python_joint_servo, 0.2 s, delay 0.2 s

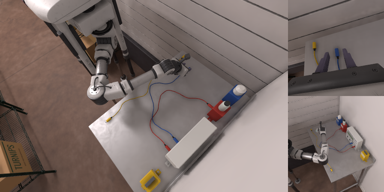R joints 49 91 -87 121 -76 44 -16, 664 251 53, 9 74 -66, 99 -11 0, 40. Torso joints 581. Base. Camera 920 -255 803, -37 23 -90, 69 72 -10
arm.servo_j([0.852, 1.590, -1.526, 2.119, -1.329, 0.775, -0.277])
arm.gripper.move(0.040)
torso.move(0.581)
base.move(0.000, 0.000, 0.000)

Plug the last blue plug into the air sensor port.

arm.servo_j([0.824, 1.565, -1.588, 2.112, -1.397, 0.720, -0.249])
